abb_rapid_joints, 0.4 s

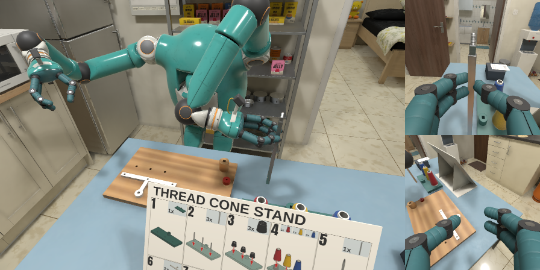R joints 56 70 3 100 102 -76 69, 556 -264 1128, 48 69 -53, 82 -57 0, 34, tips 0 -26 146, 12 25 147, -12 25 147. L joints 145 34 -147 96 -79 105 62, 485 341 1063, -8 97 -22, 100 8 0, 4, tips 0 9 144, 12 -12 146, -12 -12 146. Torso joints 435. Base. Camera 962 313 1409, -75 -27 -60, -30 95 -4
T_ROB_R: MoveAbsJ [55.9,69.6,3.3,99.9,102.4,-76.4,68.7], vmax, fine, tool0;
T_ROB_R: g_MoveTo 34.1;
T_ROB_R: Set_thumb [0.0,-26.3,145.9];
T_ROB_R: Set_index [11.5,25.0,146.5];
T_ROB_R: Set_middle [-11.5,24.8,146.6];
T_ROB_L: MoveAbsJ [144.8,33.8,-146.5,96.0,-78.9,105.0,62.3], vmax, fine, tool0;
T_ROB_L: g_MoveTo 3.9;
T_ROB_L: Set_thumb [0.0,9.1,144.4];
T_ROB_L: Set_index [11.5,-11.9,146.0];
T_ROB_L: Set_middle [-11.5,-11.9,146.1];
Set_torso [435.1];
Set_base [0.0,0.0,0.0];

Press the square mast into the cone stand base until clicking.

T_ROB_R: MoveAbsJ [56.4,70.0,3.6,100.0,102.7,-76.7,69.0], vmax, fine, tool0;
T_ROB_R: Set_thumb [0.0,-26.3,146.0];
T_ROB_R: Set_index [11.5,24.6,146.9];
T_ROB_R: Set_middle [-11.5,25.1,146.9];
T_ROB_L: MoveAbsJ [137.4,41.1,-146.9,87.3,-89.6,104.0,56.5], vmax, fine, tool0;
T_ROB_L: g_MoveTo 0.0;
T_ROB_L: Set_thumb [0.0,-13.0,131.7];
T_ROB_L: Set_index [11.5,6.2,137.7];
T_ROB_L: Set_middle [-11.5,6.3,137.8];
Set_torso [432.3];
